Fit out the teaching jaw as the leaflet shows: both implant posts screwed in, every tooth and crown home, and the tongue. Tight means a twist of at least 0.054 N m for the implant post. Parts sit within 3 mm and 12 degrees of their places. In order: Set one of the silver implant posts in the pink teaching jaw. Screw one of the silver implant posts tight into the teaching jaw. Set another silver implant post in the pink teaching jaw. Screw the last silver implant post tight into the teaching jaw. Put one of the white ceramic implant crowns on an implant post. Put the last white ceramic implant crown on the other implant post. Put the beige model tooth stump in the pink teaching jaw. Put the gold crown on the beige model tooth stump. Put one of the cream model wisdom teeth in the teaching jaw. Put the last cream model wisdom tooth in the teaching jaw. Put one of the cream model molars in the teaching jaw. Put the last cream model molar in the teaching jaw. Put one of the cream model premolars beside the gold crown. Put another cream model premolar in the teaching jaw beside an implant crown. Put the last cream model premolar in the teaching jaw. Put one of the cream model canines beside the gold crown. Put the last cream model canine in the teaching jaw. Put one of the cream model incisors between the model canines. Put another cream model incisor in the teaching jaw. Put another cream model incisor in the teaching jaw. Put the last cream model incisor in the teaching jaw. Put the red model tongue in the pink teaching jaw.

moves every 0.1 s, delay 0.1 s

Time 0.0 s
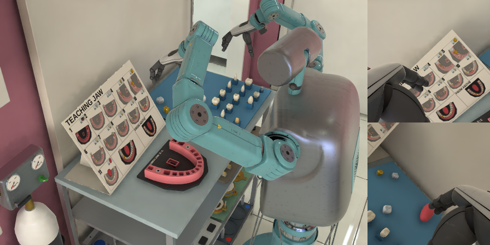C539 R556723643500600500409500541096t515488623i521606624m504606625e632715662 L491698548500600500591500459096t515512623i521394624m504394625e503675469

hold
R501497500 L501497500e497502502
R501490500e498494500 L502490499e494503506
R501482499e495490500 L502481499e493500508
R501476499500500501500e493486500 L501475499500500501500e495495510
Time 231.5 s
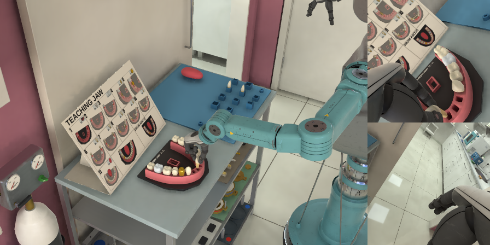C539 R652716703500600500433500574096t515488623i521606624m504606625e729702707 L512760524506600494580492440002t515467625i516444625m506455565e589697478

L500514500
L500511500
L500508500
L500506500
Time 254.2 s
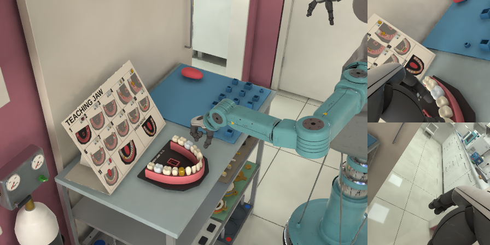C539 R652716703500600500433500574096t515488623i521606624m504606625e729702707 L517755543499600499568500426016t515476624i515430625m507458572e588696479

L518500549500493500500
L518500549501493500500
L518500549501492500500
L518500549501492499500e476499525
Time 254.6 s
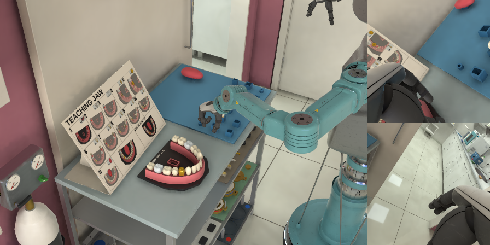C539 R652716703500600500433500574096t515488623i521606624m504606625e729702707 L525755564499600499575500433017t515476624i515430625m507457574e581697485

L517500549500493499500
L517500549500493500500
L518502549500493500500
L517502548501492500500
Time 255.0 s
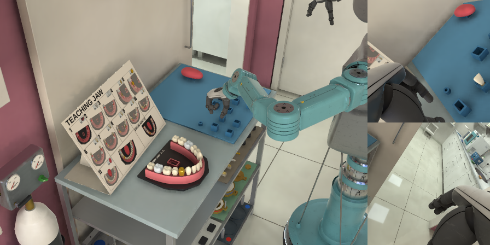C539 R652716703500600500433500574096t515488623i521606624m504606625e729702707 L533755584500600499581500442017t515476624i515430625m507457574e571697497

L516508544501493500500e479502543
L515515539500494500500e483505540
L509519526500496500500
L505520513
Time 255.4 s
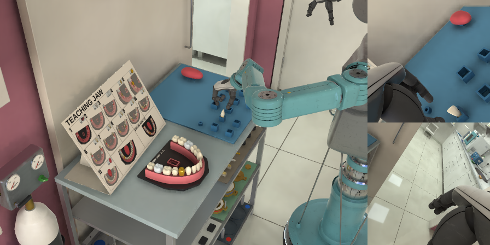C539 R652716703500600500433500574096t515488623i521606624m504606625e728702707 L540759602500600500586500450017t515476624i515430625m507457574e563699515

L502514503
hold
hold
L500500500
L500501500t500497500i500502500
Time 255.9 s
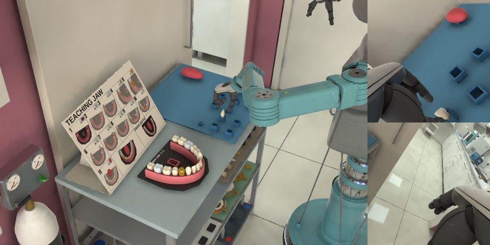C539 R652716703500600500433500574096t515488623i521606624m504606625e729702707 L541764603500600500587500450017t515476624i515430625m507457574e562702519

L498507500500499500500t500495500i500504500
L497513501
L498516501501499500500t500496500i500504500
L500515500t500496500i500504500
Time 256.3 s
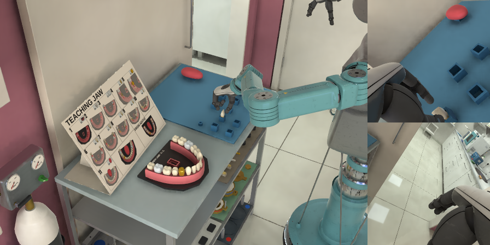C539 R652716703500600500433500574096t515488623i521606624m504606625e729702707 L540768604500600500587500451011t515471624i515434625m507457574e562703519

L500510499500500500500i500504500
L500506500t499496500i500504500
Lt499496500i500504500
Lt500496500i501504500
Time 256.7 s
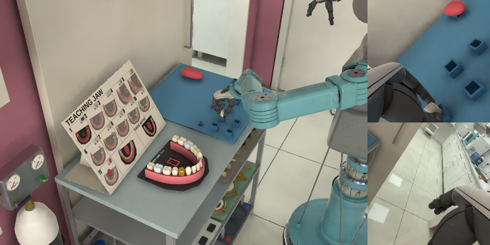C539 R652716703500600500433500574096t515488623i521606624m504606625e729702707 L540771604500600500587500451004t515467624i515438625m507457574e562705520

Lt500501500i500504500
hold
Lt500495499i500503499
Lt501491498i501504498m500500497
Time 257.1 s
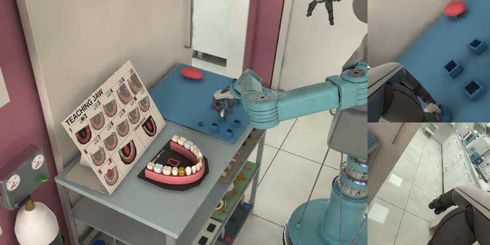C539 R652716703500600500433500574096t515488623i521606624m504606625e729702707 L540771604500600500587500451004t515468625i516441626m507457574e562705520

L500498500
L500487500i501505499m500500497
L500474499m500500497
L499461494500499500500m500500497e501481491
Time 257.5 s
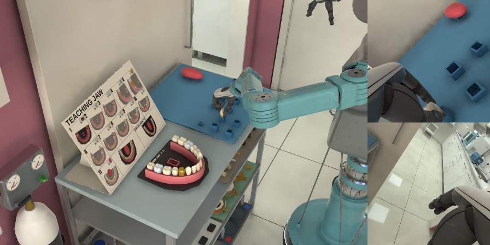C539 R652716703500600500433500574096t515488623i521606624m504606625e729702707 L540768604500600500587500451001t515465624i516441625m507457571e562704520

L496456487500497500500i501506498m500500497e503478486
L491463471500494500500
L487476456500491499500m500500498
L484488448500489499500
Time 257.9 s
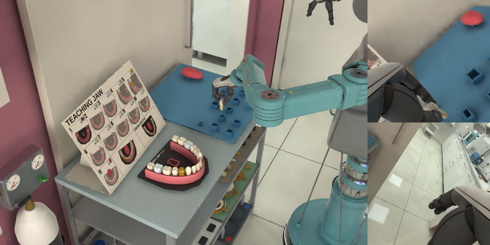C539 R652716703500600500433500574096t515488623i521606624m504606625e729702707 L537752595500600501590501457001t515465624i516441625m507457568e563697513

L483495446499489500500m500499498
L483499446499489500500
L483500445500489500500
L483500445500489500500
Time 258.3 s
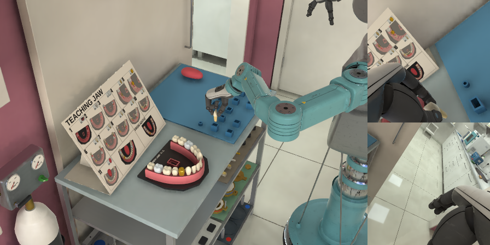C539 R652716703500600500433500574096t515488623i521606624m504606625e729702707 L530750573500600501596500472001t515465624i516441625m507456566e572696496

L483500445499489500500
L482500446499488500500
L483500447500488500500
L485500452500490500500
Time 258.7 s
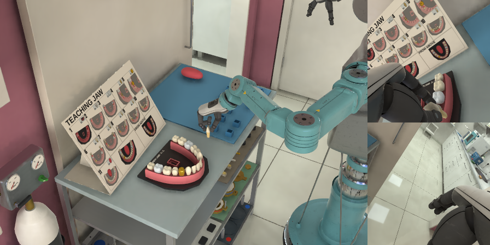C539 R652716703500600500433500574096t515488623i521606624m504606625e729702707 L522750550500600500599500489001t515465624i516441625m507456565e582696484

L488501459499492500500
L491503470499494500500
L493504479500496500500
L496503488500497500500
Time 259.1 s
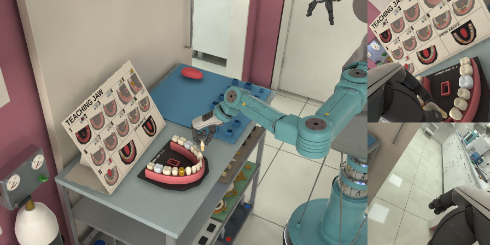C539 R652716703500600500433500574096t515488623i521606624m504606625e729702707 L517751534500600500600500499001t515465624i516441625m507456565e589696478

hold
hold
hold
L501504501500496503500
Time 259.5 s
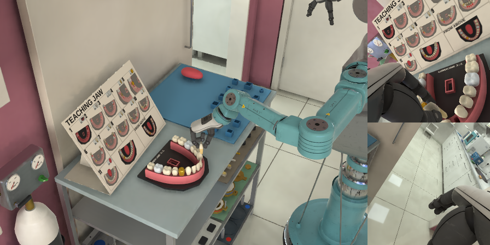C539 R652716703500600500433500574096t515488623i521606624m504606625e729702707 L516751532500600500600500501001t515465624i516441625m507456565e589696478

L501508501500492506500
L501515501
L500520501500498502500
L500522500
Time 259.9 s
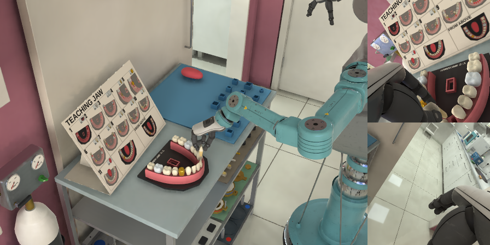C539 R652716703500600500433500574096t515488623i521606624m504606625e729702707 L516756532495600500600505508001t515465624i516441625m507456565e589696478

L500520500
L500518500
L500515501
L500514500
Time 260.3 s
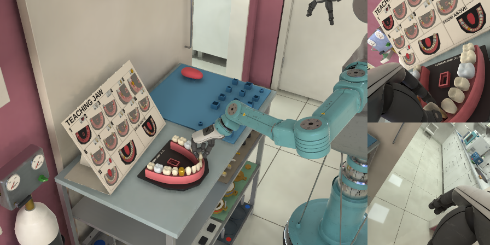C539 R652716703500600500433500574096t515488623i521606624m504606625e729702707 L516764532494600500599506509001t515465624i516441625m507456565e588697479

L500511500
L500508500
L500506500
hold
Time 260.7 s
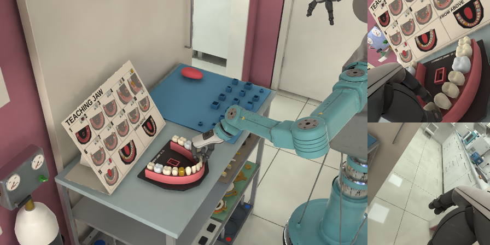C539 R652716703500600500433500574096t515488623i521606624m504606625e729702707 L516768532495600500599505509001t515465624i516441625m507456565e587697480

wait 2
L500501500t501497499i500503499
L500502500t500499500i500500501
Lt500501500i500499500
Lt500502500i500498500
L499500500t500502500i500498499
L500497500t500503500i500497500
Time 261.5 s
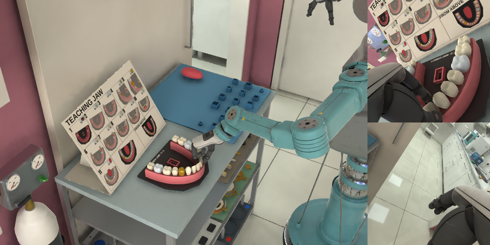C539 R652716703500600500433500574096t515488623i521606624m504606625e729702707 L516769532494600500599506508004t515466624i516440626m507456565e587698480

L500487500500500499500t501505500i500497500
L500476501500501498500m500500502
L499472506500505498500t500502500i499498500m500499503
L499474512500509498500m499499504
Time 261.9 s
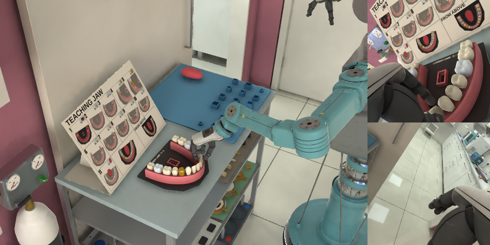C539 R652716703500600500433500574096t515488623i521606624m504606625e729702707 L516764533496600500600504508010t515471624i516437625m507456566e587697479

L499482517500512498500m499499504
L498490520500514499500m500500502
L498496520500515499500m500500502
L499498520500516498500m500500502
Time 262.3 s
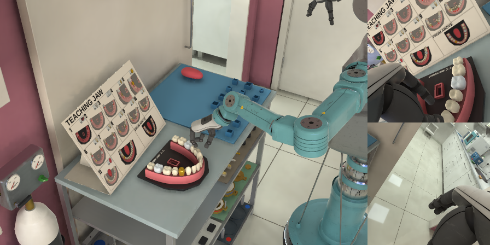C539 R652716703500600500433500574096t515488623i521606624m504606625e729702707 L516756539498600500600502492011t515471624i515435626m506455570e587696480

L499499521500516499500
L498499523500517500500m500500502
L498500524500518500500
L498500524501518500500m500501501
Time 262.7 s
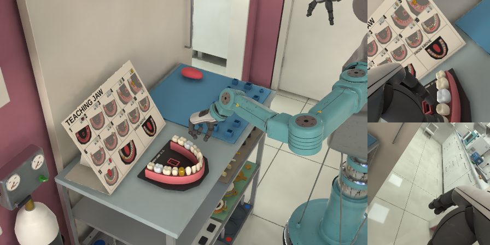C539 R652716703500600500433500574096t515488623i521606624m504606625e729702707 L516755548500600500595500468011t515471624i515435626m506455572e583697483

L499500525501518500500m500501501
L499500526500519500500
L498500526500519500500m500501501
L498500526500519500500
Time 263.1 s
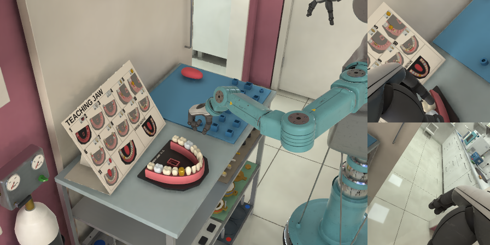C539 R652716703500600500433500574096t515488623i521606624m504606625e729702707 L515755559500600500583500444011t515471624i515435626m506456574e579698487

L499500525500519500500
L499500525500519500500
L498500525500519500500e488500516
L498500525500519500500e486500520
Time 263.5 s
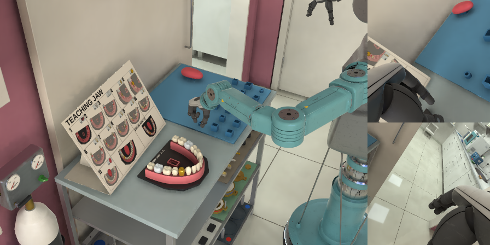C539 R652716703500600500433500574096t515488623i521606624m504606625e729702707 L515755569500600500564500423010t515471624i515435625m506457574e574699494

L498499525500519501500e487501520
L499500525500519500500
L499500525500519500500
L498500526500519500500
